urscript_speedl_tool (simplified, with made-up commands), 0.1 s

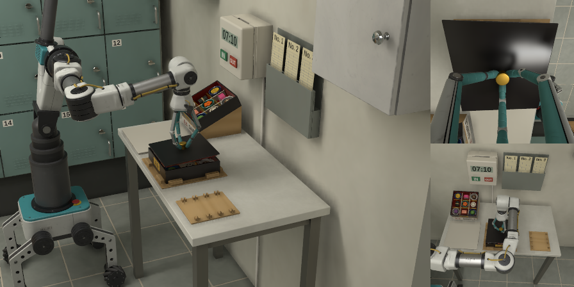R -118 958 2012, 0 100 0, -99 0 13, 15, tips 0 -14 198, 12 7 199, -11 7 199. Base. Camera 1047, 0 43 90, 100 0 0

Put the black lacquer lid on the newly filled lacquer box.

speedl(in_tool([-0.002, -0.009, 0.032, -0.19, 0.03, -0.11]), a=5)
rq_move(194)
set_thumb([0.000, 0.000, 0.000])
set_index([0.000, 0.000, 0.000])
set_middle([0.000, 0.000, 0.000])
set_base([0.000, 0.000, 0.00])
